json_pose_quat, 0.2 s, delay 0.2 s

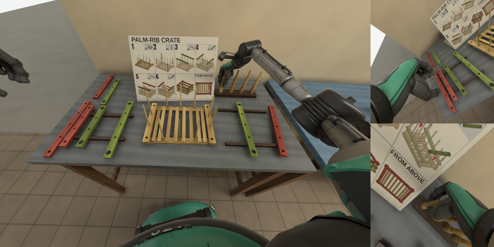R 664 -372 73, -12 0 -99, 99 0 -12, 8, tips 15 36 123, 24 60 125, 6 58 124, -10 40 61, -21 40 55. L 491 333 273, 1 0 -100, -94 34 -1, 39, tips 15 -20 124, 21 -74 125, 4 -74 125, -12 -75 122, -27 -77 109. Base. Head -14 44. Camera 135 -19 464, 60 -17 -78, -23 -97 3
{"right": {"position": [0.664, -0.372, 0.073], "rotation": [0.042, -0.705, -0.707, 0.043], "gripper": 0.008, "thumb": [0.015, 0.036, 0.123], "index": [0.024, 0.060, 0.125], "middle": [0.006, 0.058, 0.124], "ring": [-0.010, 0.040, 0.061], "little": [-0.021, 0.040, 0.055]}, "left": {"position": [0.491, 0.333, 0.273], "rotation": [0.005, -0.574, 0.819, -0.005], "gripper": 0.039, "thumb": [0.015, -0.020, 0.124], "index": [0.021, -0.074, 0.125], "middle": [0.004, -0.074, 0.125], "ring": [-0.012, -0.075, 0.122], "little": [-0.027, -0.077, 0.109]}, "base": [0.000, 0.000, 0.000], "head": [-0.237, 0.772]}

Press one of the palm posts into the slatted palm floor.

{"right": {"position": [0.664, -0.371, 0.096], "rotation": [0.042, -0.703, -0.708, 0.043], "gripper": 0.000, "thumb": [0.016, 0.042, 0.122], "index": [0.023, 0.055, 0.124], "middle": [0.006, 0.055, 0.123], "ring": [-0.010, 0.041, 0.057], "little": [-0.021, 0.040, 0.052]}, "left": {"gripper": 0.040, "thumb": [0.015, -0.019, 0.124], "middle": [0.004, -0.074, 0.126], "little": [-0.027, -0.078, 0.109]}}
